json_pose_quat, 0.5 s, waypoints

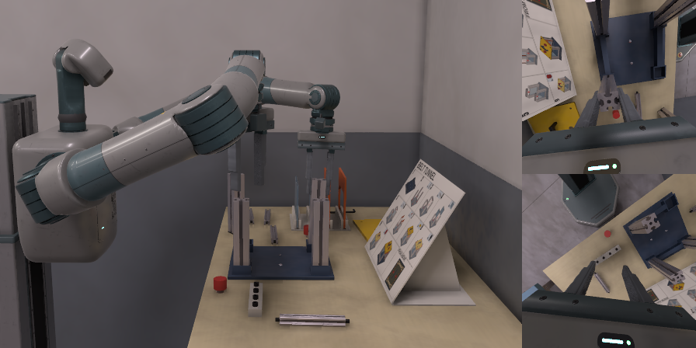R 474 -98 277, 0 0 -100, 68 73 0, 64. L 661 242 183, -4 -3 -100, -100 1 4, 40. Base. Camera 519 -1511 580, -1 98 -20, 100 1 0
{"right": {"position": [0.474, -0.098, 0.277], "rotation": [0.001, -0.365, -0.931, -0.001], "gripper": 0.064}, "left": {"position": [0.661, 0.242, 0.183], "rotation": [0.027, 0.705, -0.709, -0.004], "gripper": 0.040}, "base": [0.000, 0.000, 0.000]}

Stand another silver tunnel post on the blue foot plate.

{"right": {"rotation": [0.002, -0.365, -0.931, -0.002]}, "left": {"position": [0.654, 0.237, 0.173], "rotation": [0.005, 0.705, -0.709, -0.005], "gripper": 0.030}, "base": [0.000, 0.000, 0.001]}
